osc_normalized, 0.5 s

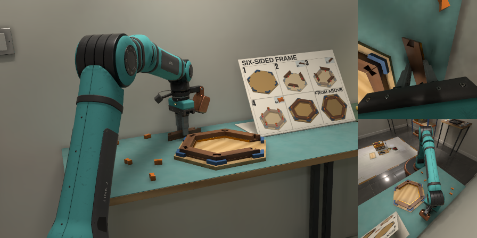R 836 -315 23, 0 0 -100, 90 43 0, 31. Camera -580 -197 455, 96 -7 -26, -9 -99 -6

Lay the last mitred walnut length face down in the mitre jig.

[-0.009, -0.014, 0.135, -0.006, -0.002, -0.001, 0.98]
